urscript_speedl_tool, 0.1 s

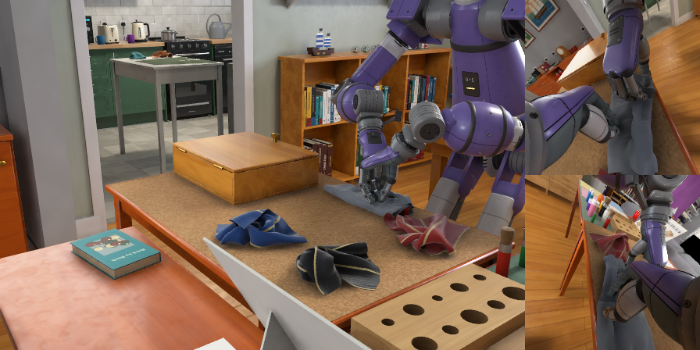R 292 427 1273, 0 100 0, -1 0 -100, 20, tips 15 29 125, 21 65 126, 4 64 125, -13 65 121. L 272 423 1172, 0 100 0, 81 0 -58, 0, tips 15 -40 124, 21 -53 125, 4 -54 125, -12 -49 122. Base. Camera 1239, 0 30 95, 100 1 0

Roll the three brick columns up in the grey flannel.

speedl(in_tool([0.000, 0.000, 0.000, 0.00, 0.00, 0.00]), a=5) # right
rq_move(218) # right
set_thumb([-0.001, 0.035, 0.000]) # right
set_index([0.000, -0.030, 0.000]) # right
set_middle([-0.004, -0.031, 0.000]) # right
set_ring([0.003, -0.029, -0.006]) # right
speedl(in_tool([0.000, 0.000, 0.000, 0.00, 0.00, 0.00]), a=5) # left
rq_move(254) # left
set_thumb([0.000, 0.000, 0.000]) # left
set_index([0.000, 0.000, 0.000]) # left
set_middle([0.000, 0.000, 0.000]) # left
set_ring([0.000, 0.000, 0.000]) # left
set_base([0.000, 0.000, 0.00])
